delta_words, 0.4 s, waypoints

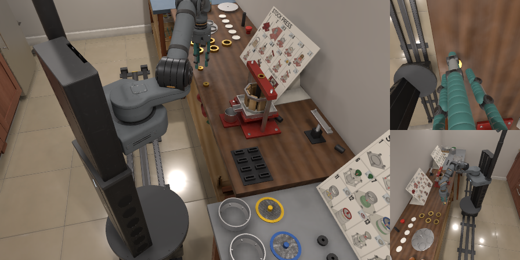R 18 807 1254, 0 100 0, 63 0 78, 46. Base. Camera 1648, -1 72 69, 100 1 0

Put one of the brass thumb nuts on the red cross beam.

R down 24 B500500500
